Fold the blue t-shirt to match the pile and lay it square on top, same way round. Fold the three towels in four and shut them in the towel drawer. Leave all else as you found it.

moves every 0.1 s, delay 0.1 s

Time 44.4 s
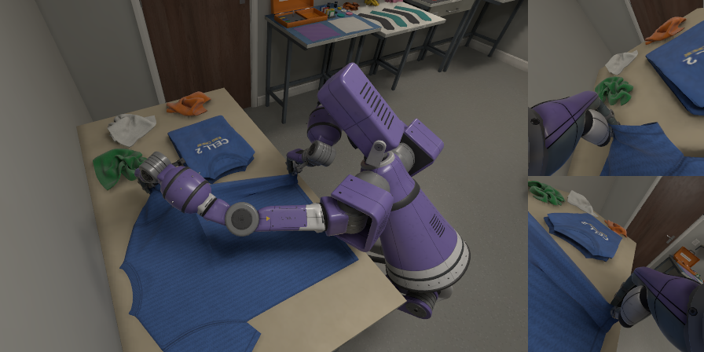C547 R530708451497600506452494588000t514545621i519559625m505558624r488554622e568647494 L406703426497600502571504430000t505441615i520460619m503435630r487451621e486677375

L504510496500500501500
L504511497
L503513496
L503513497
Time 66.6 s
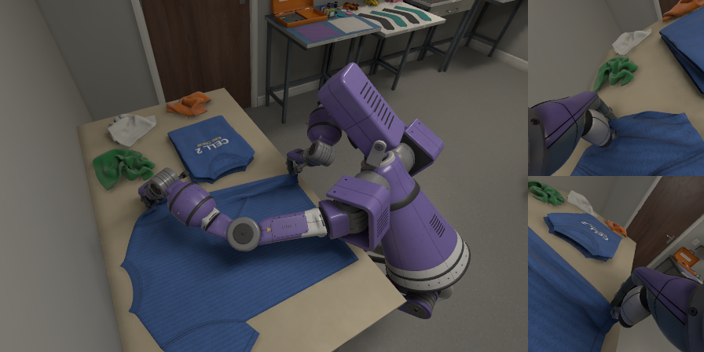C547 R530708451497600506452494588000t514545621i519559625m505558624r488554622e568647494 L406719421498600501583502444000t510448619i521444625m501440628r487449622e488687368

L503499493
L503498493
L503499492
L504498491m504517491
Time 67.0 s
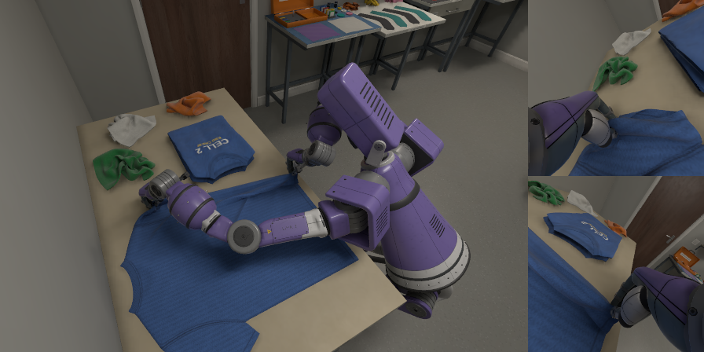C547 R530708451497600506452494588000t514545621i519559625m505558624r488554622e568647494 L407719420498600501583502444000t510447619i521443625m501439628r487449622e488687366

L504498490i498523489
L504498490
L504498490
L504498491
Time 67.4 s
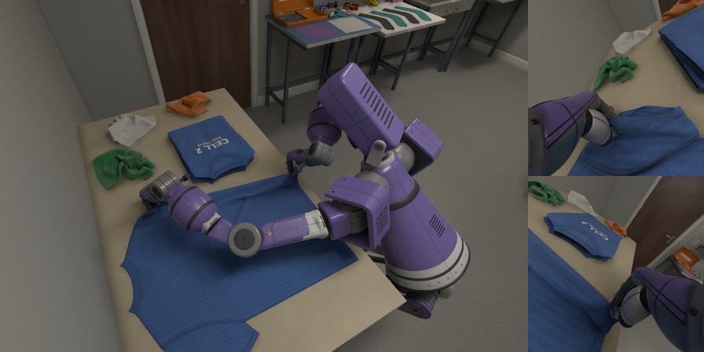C547 R530708451497600506452494588000t514545621i519559625m505558624r488554622e568647494 L408719418498600501583502444000t513445619i524442626m505438628r487449622e489688364

L503498492
L503498491
L504497490m500520491
L504497490
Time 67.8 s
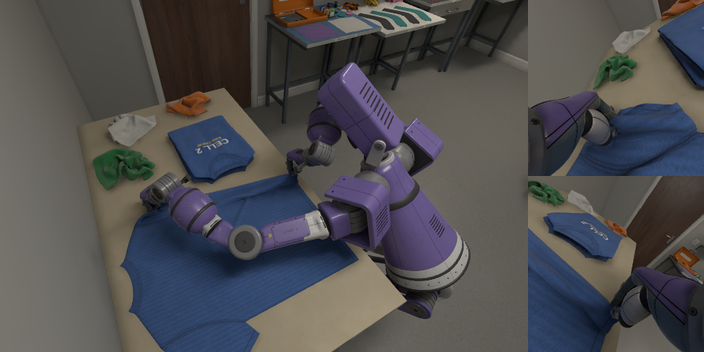C547 R530708451497600506452494588000t514545621i519559625m505558624r488554622e568647494 L409719417498600501583502444000t513444618i525442626m505437628r487449622e489688362

L504497489
L504497489t507482488
L504497489
L504497490
